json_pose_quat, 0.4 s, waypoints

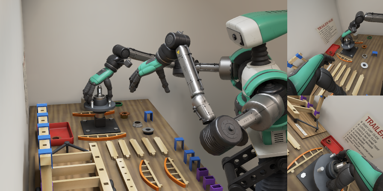R 691 -74 981, 1 0 -100, 84 54 0, 72, tips 15 3 125, 21 90 126, 4 90 126, -12 90 122, -28 92 108. L 472 157 1114, -7 -25 -96, -97 25 0, 96, tips 15 12 123, 21 -106 124, 4 -106 125, -13 -107 122, -28 -104 102. Base. Camera 423 1559 1541, 5 -95 -31, -100 -6 2
{"right": {"position": [0.691, -0.074, 0.981], "rotation": [0.003, 0.480, 0.878, 0.000], "gripper": 0.072, "thumb": [0.015, 0.003, 0.125], "index": [0.021, 0.090, 0.126], "middle": [0.004, 0.090, 0.126], "ring": [-0.012, 0.090, 0.122], "little": [-0.028, 0.092, 0.108]}, "left": {"position": [0.472, 0.157, 1.114], "rotation": [0.106, 0.606, -0.784, 0.080], "gripper": 0.096, "thumb": [0.015, 0.012, 0.123], "index": [0.021, -0.106, 0.124], "middle": [0.004, -0.106, 0.125], "ring": [-0.013, -0.107, 0.122], "little": [-0.028, -0.104, 0.102]}, "base": [0.000, 0.000, 0.000]}

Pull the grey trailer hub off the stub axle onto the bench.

{"right": {"gripper": 0.064, "thumb": [0.015, 0.006, 0.125], "index": [0.021, 0.086, 0.126], "middle": [0.004, 0.082, 0.126], "ring": [-0.012, 0.083, 0.122], "little": [-0.028, 0.084, 0.109]}}
